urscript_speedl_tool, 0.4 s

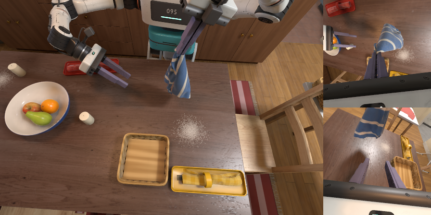R -143 526 377, 76 62 -21, -6 -26 -96, 50. L 70 354 374, -34 94 -4, 93 34 11, 3. Base. Camera 754, 2 90 43, 100 -2 0

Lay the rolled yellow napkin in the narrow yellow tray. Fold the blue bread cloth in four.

speedl(in_tool([0.000, 0.000, 0.000, 0.00, 0.00, 0.00]), a=5) # right
rq_move(155) # right
speedl(in_tool([0.000, 0.000, 0.000, 0.00, 0.00, 0.00]), a=5) # left
rq_move(243) # left
set_base([0.000, 0.000, 0.000])
